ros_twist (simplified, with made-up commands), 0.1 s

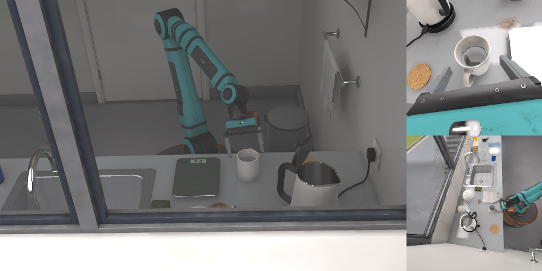R 525 -167 85, 64 -41 -65, -55 -84 0, 110. Camera 1560 -1226 1216, -63 52 -58, 67 74 -6

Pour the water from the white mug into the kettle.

twist: {linear: {x: 0.061, y: -0.038, z: -0.058}, angular: {x: 0.00, y: 0.00, z: 0.00}}
gripper: {position: 0.110}
